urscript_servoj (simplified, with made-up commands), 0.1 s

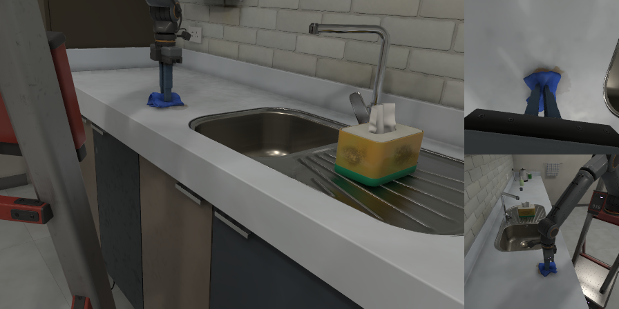R joints 12 45 87 0 48 33, 688 -140 886, 0 0 -100, -70 -71 0, 10. Torso joints 659. Camera -623 -524 1193, 93 11 -35, 13 -99 5
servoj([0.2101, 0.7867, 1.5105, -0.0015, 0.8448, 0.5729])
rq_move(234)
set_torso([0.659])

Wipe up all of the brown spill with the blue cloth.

servoj([0.1840, 0.8110, 1.4714, 0.0024, 0.8559, 0.5947])
rq_move(244)
